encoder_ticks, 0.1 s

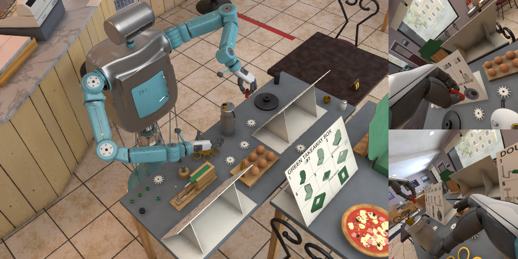R joints 55 29 -75 86 123 -20 8, 464 63 180, -37 87 -34, 92 39 1, 96, tips 15 -12 123, 21 106 124, 4 106 126. L joints 119 67 -116 126 57 -79 88, 460 328 273, 2 3 -100, -91 -42 -3, 7, tips 16 -36 124, 22 -57 125, 4 -58 125. Torso joints 401. Base. Camera 1312 -735 1486, -52 43 -73, 70 71 -7
2674,2377,1191,3027,3448,1816,2134,96,15,-12,123,21,106,124,4,106,126,3397,2807,728,3479,2695,1148,3044,7,16,-36,124,22,-57,125,4,-58,125,401,0,0,2048

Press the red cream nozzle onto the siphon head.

2674,2377,1191,3027,3448,1816,2134,96,15,-12,123,21,106,124,4,107,126,3422,2885,715,3528,2710,1272,2831,0,17,-59,114,21,-45,120,5,-47,119,401,0,0,2048
